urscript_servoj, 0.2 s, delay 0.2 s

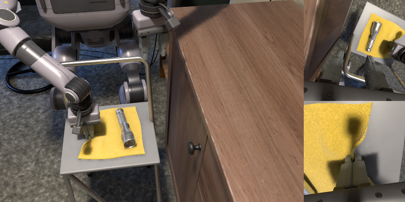R joints 85 -3 -121 54 -74 62 51, 505 -16 507, -1 1 -100, 6 -100 -1, 5. L joints 112 35 -97 84 107 -98 -118, 487 207 814, 0 0 -100, 22 -98 0, 42. Torso joints 102. Camera 1126 123 1277, -70 9 -71, 13 99 0
servoj([1.4792, -0.0551, -2.1142, 0.9446, -1.2990, 1.0835, 0.8988]) # right
rq_move(242) # right
servoj([1.9553, 0.6195, -1.6852, 1.4670, 1.8704, -1.7164, -2.0680]) # left
rq_move(141) # left
set_torso([0.102])

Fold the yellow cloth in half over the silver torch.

servoj([1.5127, -0.0763, -2.0930, 0.9483, -1.2819, 1.1260, 0.9068]) # right
rq_move(243) # right
